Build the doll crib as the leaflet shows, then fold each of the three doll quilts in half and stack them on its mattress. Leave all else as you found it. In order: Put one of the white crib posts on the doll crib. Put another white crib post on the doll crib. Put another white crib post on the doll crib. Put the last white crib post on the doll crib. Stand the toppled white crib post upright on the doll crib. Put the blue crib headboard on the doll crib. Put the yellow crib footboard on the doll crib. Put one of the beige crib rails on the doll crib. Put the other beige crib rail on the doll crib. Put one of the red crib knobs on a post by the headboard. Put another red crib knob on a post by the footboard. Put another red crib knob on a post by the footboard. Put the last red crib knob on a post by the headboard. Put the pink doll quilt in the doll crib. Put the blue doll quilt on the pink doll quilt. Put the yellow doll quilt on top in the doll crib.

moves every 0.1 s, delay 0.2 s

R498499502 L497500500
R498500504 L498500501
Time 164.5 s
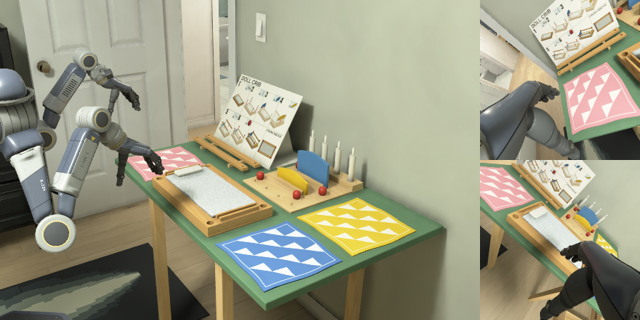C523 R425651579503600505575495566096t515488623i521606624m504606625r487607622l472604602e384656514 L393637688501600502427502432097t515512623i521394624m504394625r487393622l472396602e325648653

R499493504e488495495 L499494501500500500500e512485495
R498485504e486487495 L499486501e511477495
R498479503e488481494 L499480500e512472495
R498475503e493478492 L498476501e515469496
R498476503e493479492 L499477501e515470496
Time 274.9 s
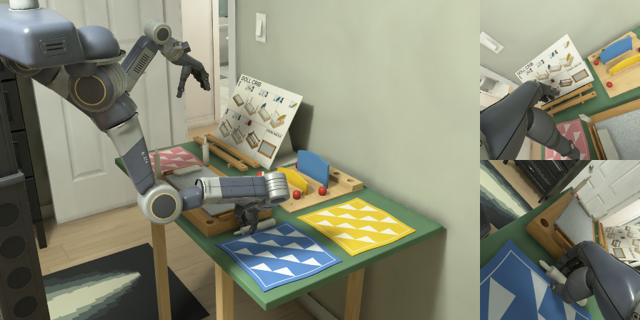C523 R505689568506598519441488580017t516532623i521565625m504564625r488561621l473561609e451636509 L461610657501600502427502432097t515512623i521394624m504394625r487393622l472396602e396619620

R499490499
R499490499
R500490500
R500491500
R499490499
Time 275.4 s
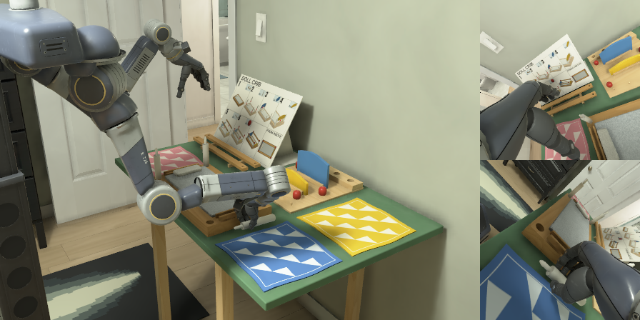C523 R505684567506598519441488580017t516532623i521565625m504564625r488561621l473561609e451636509 L461610657501600502427502432097t515512623i521394624m504394625r487393622l472396602e396619620

R499490499
R499491499
R499494500
hold
hold
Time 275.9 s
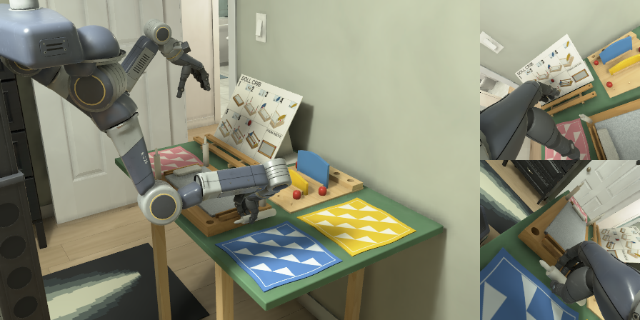C523 R505679567506598519441488580017t516532623i521565625m504564625r488561621l473561609e451636509 L461610657501600502427502432097t515512623i521394624m504394625r487393622l472396602e396619620

hold
R499498499500501501500
R499497499500503503500
R499495499501504504500
R499494498502505505500
R499493497503506507500
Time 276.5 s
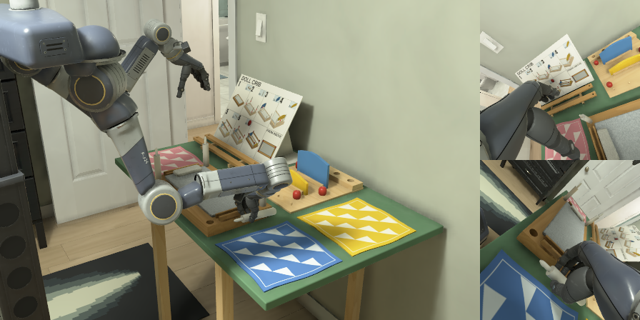C523 R505678567504598519443487581017t516532623i521565625m504564625r488561621l473561609e452636509 L461610657501600502427502432097t515512623i521394624m504394625r487393622l472396602e396619620

R498492497503507509500
R498491498503508510500
R498491498503509510500
R498491497503509510500
R497491497503509510500
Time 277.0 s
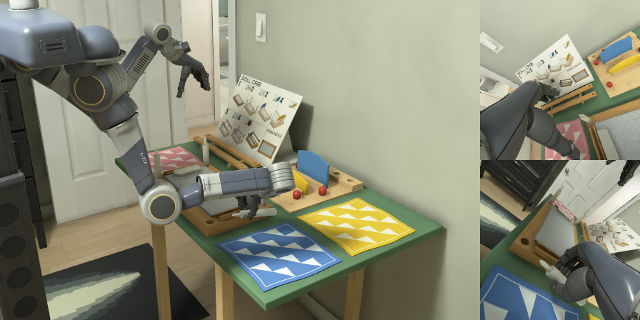C523 R505675566493597524456475586017t516532623i521565625m504564625r488561621l473561609e452636509 L461610657501600502427502432097t515512623i521394624m504394625r487393622l472396602e396619620

R497491498503508511500
R497492498503508511500
R497492498503509510500
R496492498503509510500
R495493498503508510500
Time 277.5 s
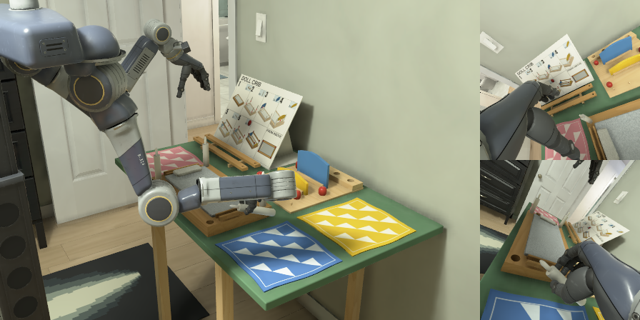C523 R503670565478592532477463590017t516532623i521565625m504564625r488561621l473561609e450636509 L461610657501600502427502432097t515512623i521394624m504394625r487393622l472396602e396619620

R495493498503508510500
R495493498503509510500
R495493498503509510500
R495493498503509510500
R494493499503508510500
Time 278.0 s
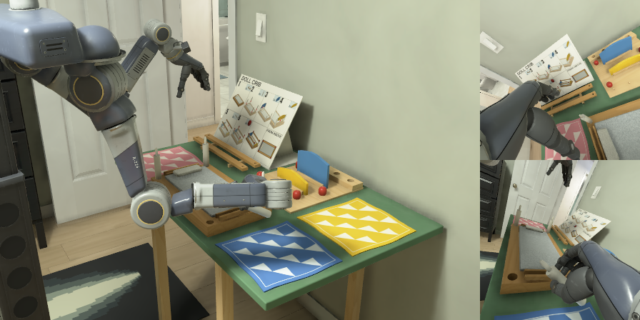C523 R501666565467584543501455589017t516532623i521565625m504564625r488561621l473561609e446638509 L461610657501600502427502432097t515512623i521394624m504394625r487393622l472396602e396619620

R494494499503508510500
R494494499504509511500
R494494499504509510500
R493495499503508510500
R492495499503508510500
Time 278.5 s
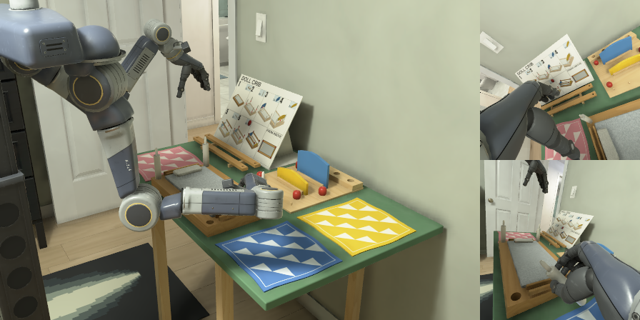C523 R498662564459573554525452584017t516532623i521565625m504564625r488561621l473561609e440640510 L461610657501600502427502432097t515512623i521394624m504394625r487393622l472396602e396619620

R492494499503509510500
R492494500503509510500
R492496500503508511500
R491496500503508511500
R491495500503509510500
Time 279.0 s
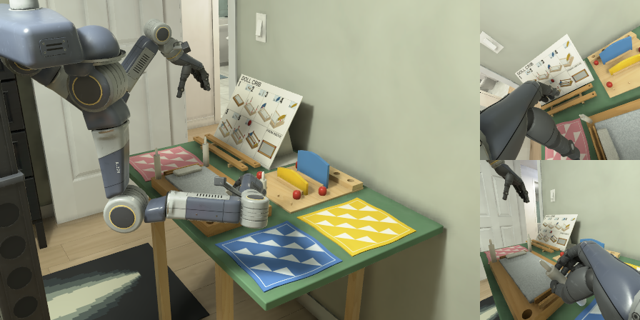C523 R494659564456561566548454575017t516532623i521565625m504564625r488561621l473561609e431641511 L461610657501600502427502432097t515512623i521394624m504394625r487393622l472396602e396619620

R491495500503509510500
R491496500503509510500
R491496500503508510500
R491495500503508510500
R491495500503509510500
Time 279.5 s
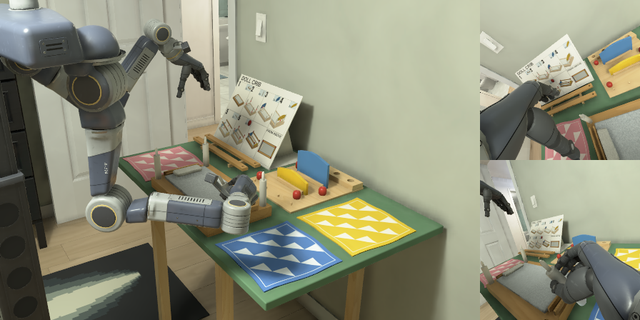C523 R490656565457548576568462563017t516532623i521565625m504564625r488561621l473561609e420642513 L461610657501600502427502432097t515512623i521394624m504394625r487393622l472396602e396619620

R491496500504509510500
R490497500504508510500
R490497500503508511500
R491497500503509511500e480495509
R492498500503509510500
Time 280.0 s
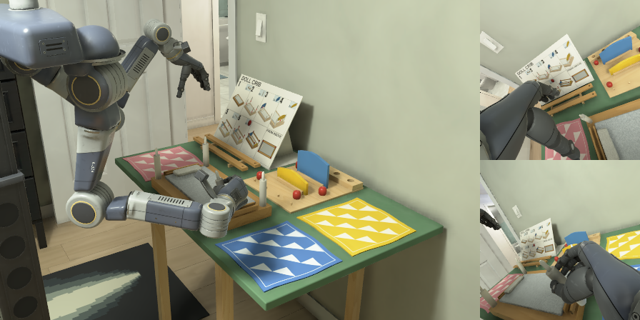C523 R485654566462534586584474548017t516532623i521565625m504564625r488561621l473561609e408640516 L461610657501600502427502432097t515512623i521394624m504394625r487393622l472396602e396619620

R492500501503508510500
R492502501503508509500
R490505502502505506500
R489509503501502503500
R491511503
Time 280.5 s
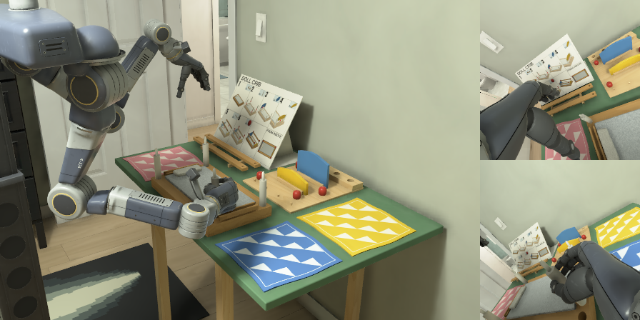C523 R482653566471522593594489532017t516532623i521565625m504564625r488561621l473561609e397637520 L461610657501600502427502432097t515512623i521394624m504394625r487393622l472396602e396619620

R494511502
R496508502
R497504501
hold
R499500499
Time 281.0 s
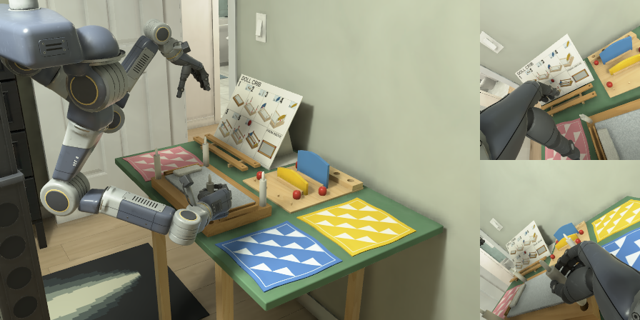C523 R478658568472521594595492530017t516532623i521565625m504564625r488561621l473561609e393635521 L461610657501600502427502432097t515512623i521394624m504394625r487393622l472396602e396619620

hold
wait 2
R499501500
R499502501t500512497i499493498m501496499
R498503501501500500500
R498503501
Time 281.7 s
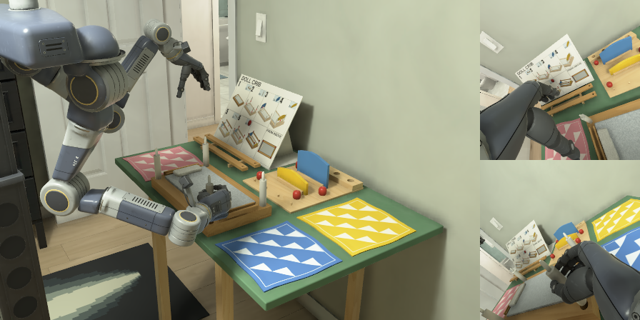C523 R478659568472521594595492530017t516532623i521565625m504564625r488561621l473561609e393635521 L461610657501600502427502432097t515512623i521394624m504394625r487393622l472396602e396619620

R499503500
R499504500
R499504500
R499503500
R499504499
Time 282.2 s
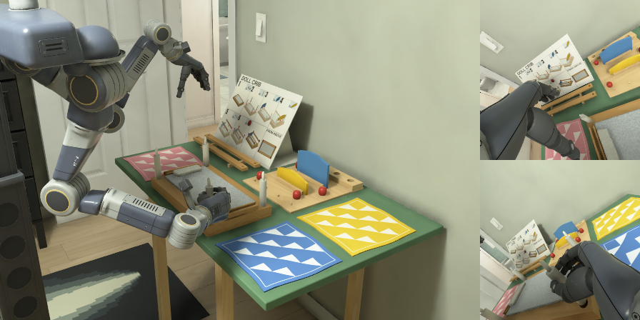C523 R477661569472520594595492530017t516533624i521565625m504564626r488561621l473561609e394636521 L461610657501600502427502432097t515512623i521394624m504394625r487393622l472396602e396619620

R499505499
R500499500
hold
hold
R499499499
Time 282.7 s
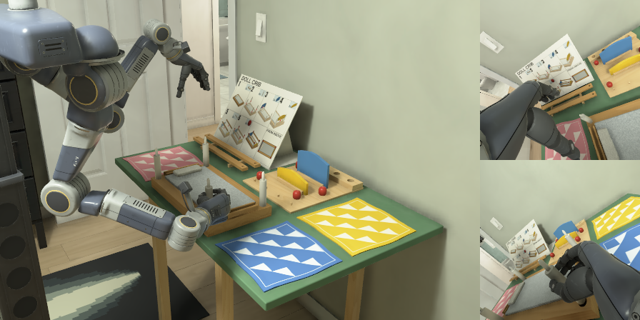C523 R477662569472520594595491530017t518533624i521565625m504564626r488561621l473561609e394636521 L461610657501600502427502432097t515512623i521394624m504394625r487393622l472396602e396619620

hold
hold
R499498499
R499497499
R499497499499500501500
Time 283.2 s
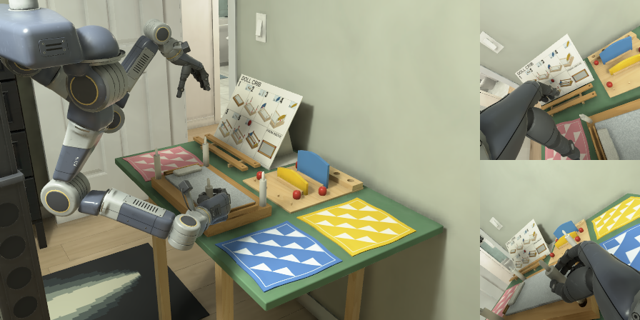C523 R477662569472520594595492530017t517533624i521565625m504564626r488561621l473561609e394636521 L461610657501600502427502432097t515512623i521394624m504394625r487393622l472396602e396619620

R499498499498500501500
R499499499497500501500
R499499499497500501500
hold
Rt498511496
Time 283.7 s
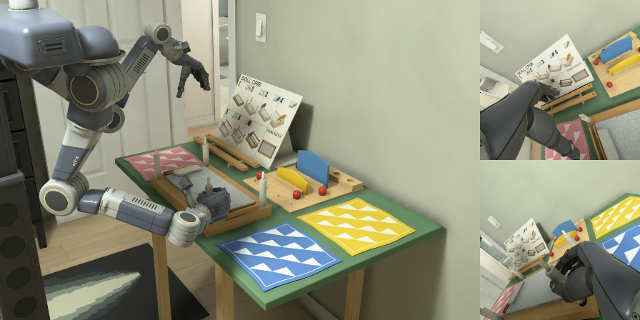C523 R477661568472522593595494530017t517533624i521565625m504564626r488561621l473561609e393635521 L461610657501600502427502432097t515512623i521394624m504394625r487393622l472396602e396619620

hold
hold
R499500499
R499501499
R500502500
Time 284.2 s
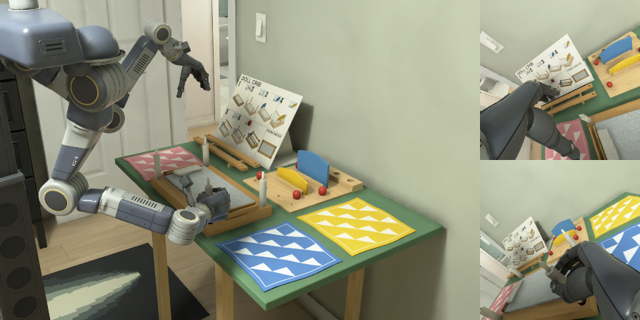C523 R477661568472524593595495530017t516533623i521565625m504565626r488561621l473561609e393635521 L461610657501600502427502432097t515512623i521394624m504394625r487393622l472396602e396619620

R500503500
R499503499
R499504499
R499505500
R499499500
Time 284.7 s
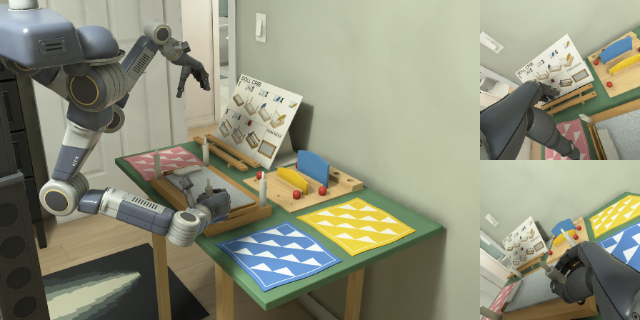C523 R477662568472523593595495530017t516533623i521565625m504565626r488561621l473561609e393635521 L461610657501600502427502432097t515512623i521394624m504394625r487393622l472396602e396619620

hold
hold
hold
hold
hold
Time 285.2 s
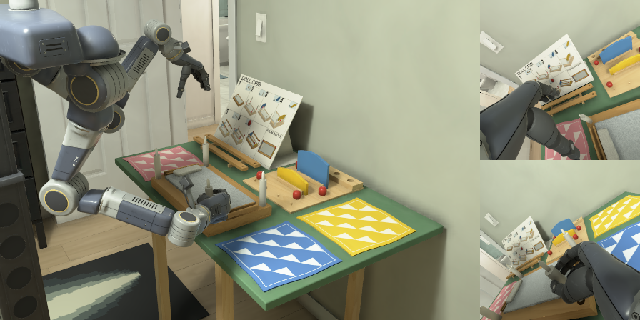C523 R477662568472524593595495530017t516533623i521565625m504565626r488561621l473561609e393635521 L461610657501600502427502432097t515512623i521394624m504394625r487393622l472396602e396619620

hold
R499499499499500501500
hold
R499500499499500501500
hold
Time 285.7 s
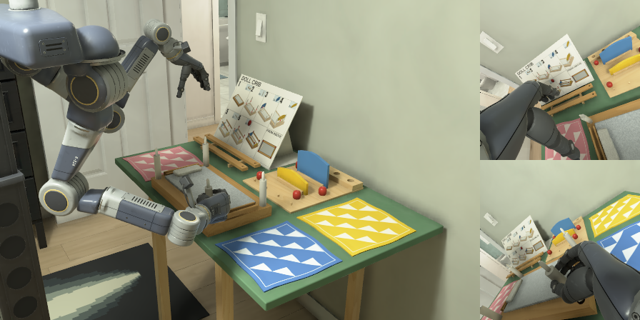C523 R477662568472524593595496530017t516533623i521565625m504565626r488561621l473561609e393635521 L461610657501600502427502432097t515512623i521394624m504394625r487393622l472396602e396619620

R499500499499500500500
R499500499498500501500
Ri500494499
R499500499499500501500
hold
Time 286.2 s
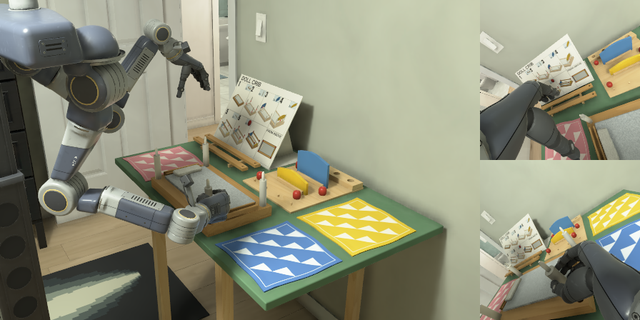C523 R477662568471526592595498530017t515533623i521565625m504565626r488561621l473561609e392635521 L461610657501600502427502432097t515512623i521394624m504394625r487393622l472396602e396619620

R499500499499500501500
hold
R500500499499500500500
hold
hold
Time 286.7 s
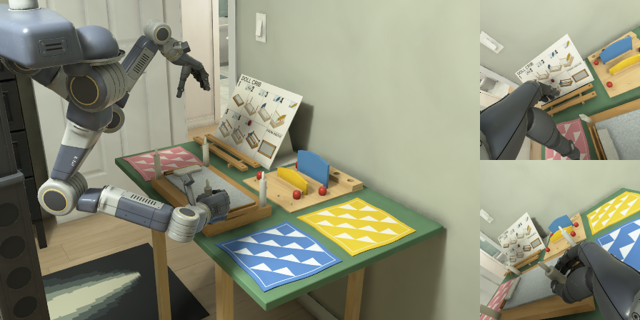C523 R477662568471527592595500530017t515533623i521565625m504565626r488561621l473561609e392635521 L461610657501600502427502432097t515512623i521394624m504394625r487393622l472396602e396619620

R499500500t501512496m500494497
L499500499t500496501i500504501m500504500r500504500l500503502
L500504496500502500500t500489501i500512501m500512500r500512500l500509505
L501508492500504500500t500489501i500514501m500512500r500512500
L502513488500506500500t500488500i500511500m500512500r500512500l501509504
L503518484500508500500t500488500i500511500m500512500r500512500l501510503
L504524481500510500500t500488500i500511500m500512500r500512500l500510502
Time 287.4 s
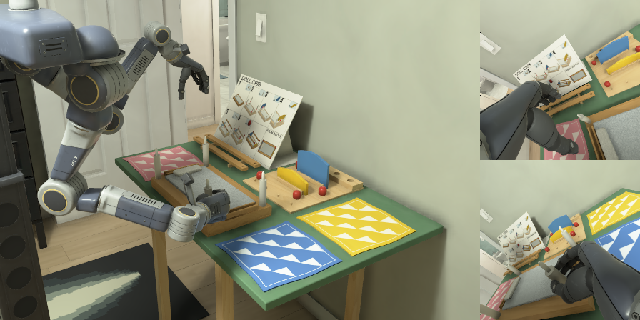C523 R477662568471527592595500530017t516533623i521565625m504565625r488561621l473561609e392635521 L461612656501600502425502434083t515502624i521406626m504404625r488404622l472403606e395621619

L505527478500511500500t500488500i500511500m500512500r500512500l500512501
L506528477500512500500t500494500i500505500m500507500r500506500l500506500
L506528477499512500500t500489499i500505499m500503499r500505500l500506500
L505528477499512501500t500499500i500504500m500503500r500503500l500502500
L505528477500512501500t500497500m500503500r500503500l500503500
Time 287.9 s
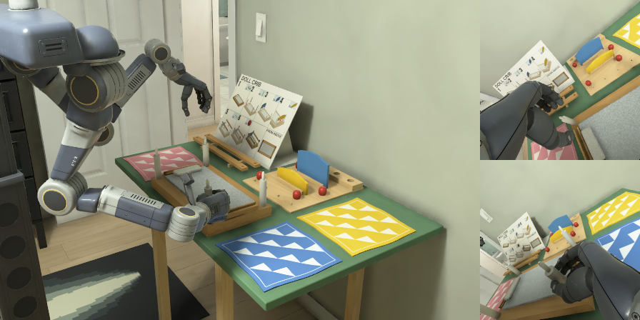C523 R477662568471527592595500530017t516533623i521565625m504565625r488561621l473561609e392635521 L464626645501600502414502450049t515485624i521422626m504422625r488421622l473419609e388628613

L505528477500512500500t501487498i500508499m500505500r500502500
L505528477500512500500t500499500i500501500m500502500
L505528477500512500500i500498500
L505528477499512500500m500499500
L505527479499511500500
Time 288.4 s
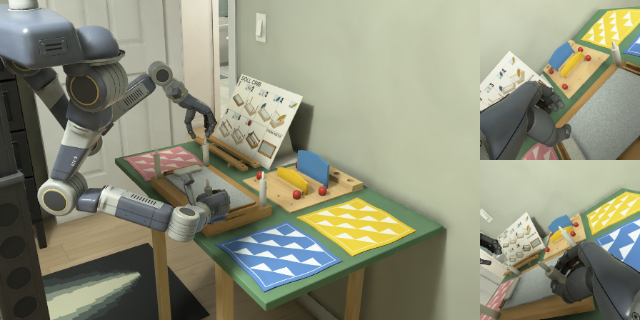C523 R477662568471527592595500530017t516533623i521565625m504565625r488561621l473561609e392635521 L467642632500600501404500471032t516475623i521429625m504426625r488425622l472423609e381634608

L504524481500510500500
Rt502511496m500494498 L503519484500508500500
L503514487500506499500
L502509492500504499500
L500506495500503500500
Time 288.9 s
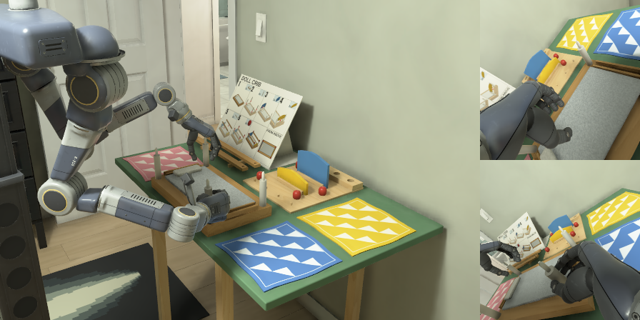C523 R477662568471527592595500530017t516533623i521565625m504565625r488561621l473561609e392635521 L470656621499600500400499491041t515481624i521425625m504426625r488425622l472423609e376636604

hold
hold
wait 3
L498499500
hold
hold
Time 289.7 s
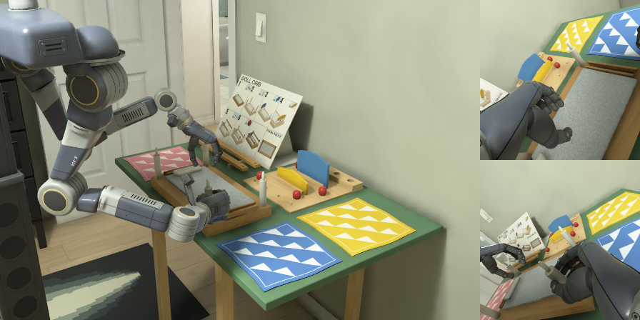C523 R477662568471527592595500530017t516533623i521565625m504565626r488561621l473561609e392635521 L471659619500600500400500496041t515481624i521425625m504426625r488425622l472423609e375637604

hold
R499498499
hold
R500498500499500501500
R500498501498500502500
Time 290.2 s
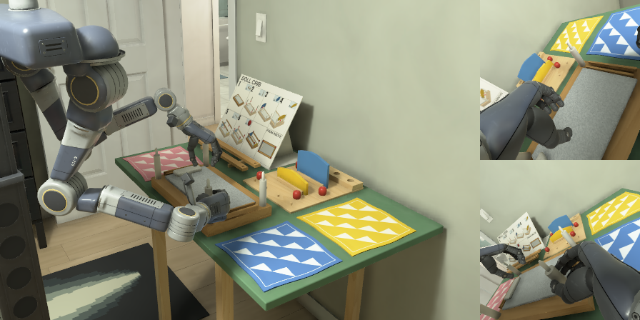C523 R477662567471527592595500530017t517533623i521565625m504564625r488561621l473561609e392635521 L470659619500600500400500496041t515481624i521425625m504426625r488425622l472423609e375637604

R499499501498500502500
R499499500499500502500
hold
hold
hold
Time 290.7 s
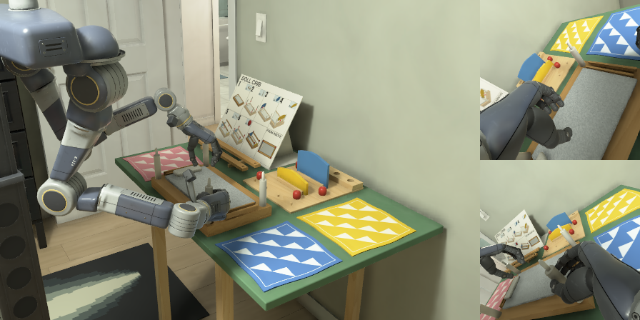C523 R477662568470528591595504530017t517533623i521565625m504564625r488561621l473561609e392635520 L470659619500600500400500496041t515481624i521425625m504426625r488425622l472423609e375637604

R499500500501500499500
R499500500502500498500
R500500499502500497500
R500500499502500497500
R499500500503500497500
Rt500511498i499493498
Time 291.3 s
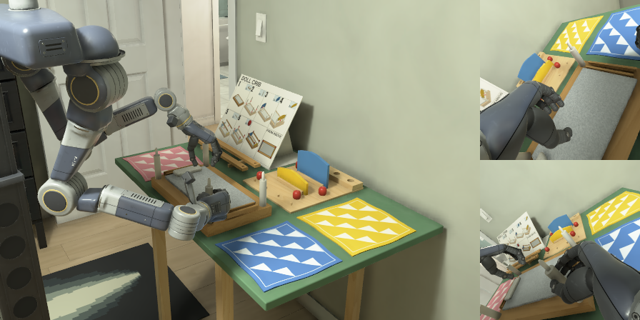C523 R477662568471527592595500530017t517533623i521565625m504564625r488561621l473561609e392635521 L470659619500600500400500496041t515481624i521425625m504426625r488425622l472423609e375637604

R499499500501500499500
hold
hold
hold
hold
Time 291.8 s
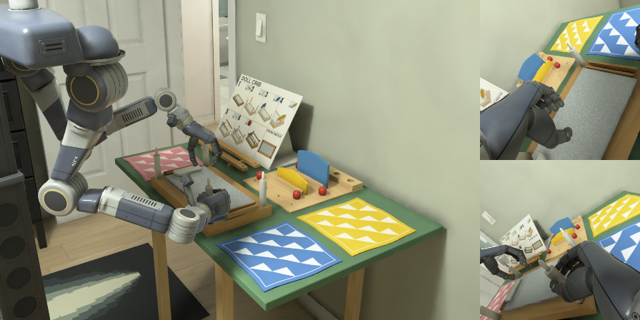C523 R477662568472526592595497530017t517533624i520565625m504564625r488561621l473561609e393635521 L470659619500600500400500496041t515481624i521425625m504426625r488425622l472423609e375637604

R499500500
Rt499511496m500496499
hold
R499500500
R499501500
R499501500
R499501500
R499501499
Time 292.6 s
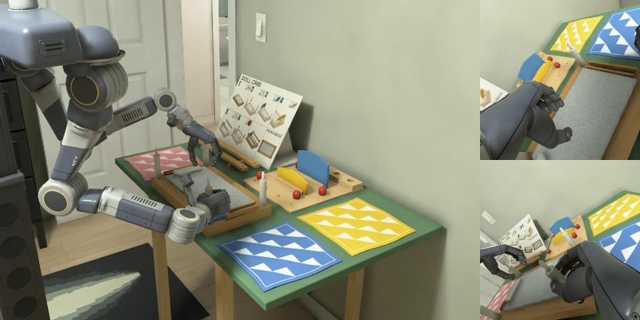C523 R477662568472525592595497530017t516533624i520565625m504565626r488561621l473561609e393635521 L470659619500600500400500496041t515481624i521425625m504426625r488425622l472423609e375637604

R499501499
R499501500
R499501500
R499502500
R499503499
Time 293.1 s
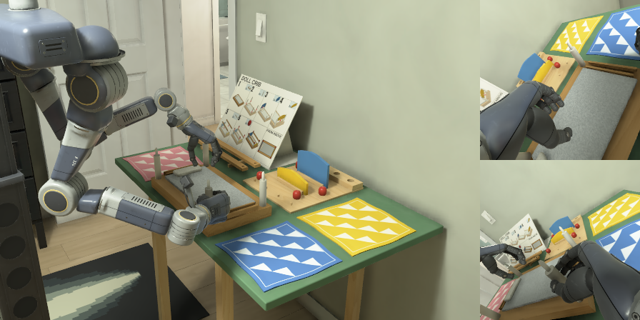C523 R477663568472525592595497530017t516533624i520565625m504565626r488561621l473561609e393635521 L470659619500600500400500496041t515481624i521425625m504426625r488425622l472423609e375637604

R499504499
R500504500
R500503500
R499503500
R499504499
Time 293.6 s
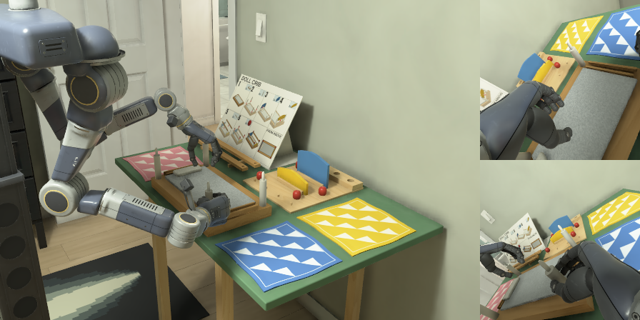C523 R477665568472525592595497530017t516533624i520565625m504564626r488561621l473561609e393635520 L470659619500600500400500496041t515481624i521425625m504426625r488425622l472423609e375637604

R499504499
R499503500
R499503500
R499504500
R499504499
